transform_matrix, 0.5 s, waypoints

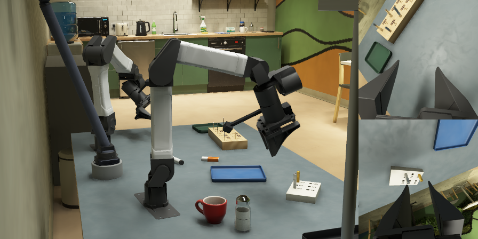R 387 -363 133, 44 11 -89, 22 95 22, 40. L 320 354 111, 55 -45 -70, -83 -26 -49, 75. Camera -363 -1510 526, 37 90 -22, 92 -38 -2
right matrix: -0.869 0.216 0.445 0.387 0.291 0.950 0.108 -0.363 -0.399 0.223 -0.889 0.133; gripper: 0.040
left matrix: -0.039 -0.832 0.553 0.320 -0.852 -0.261 -0.453 0.354 0.522 -0.490 -0.699 0.111; gripper: 0.075

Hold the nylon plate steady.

right matrix: -0.735 0.617 0.282 0.418 0.678 0.671 0.300 -0.474 -0.004 0.412 -0.911 0.072
